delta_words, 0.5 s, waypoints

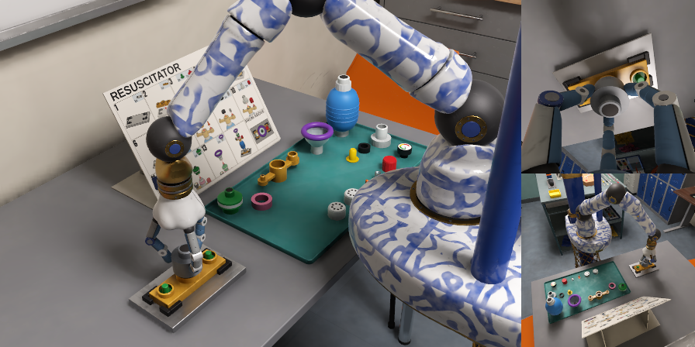R -167 751 869, 0 100 0, 100 0 0, 48, tips 0 -29 145, 29 17 146, -28 17 146. Base. Camera 833, -2 55 83, 100 3 0

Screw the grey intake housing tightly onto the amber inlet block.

R left 3 down 8 close 15t500532483i459477472m541476471 B500500500
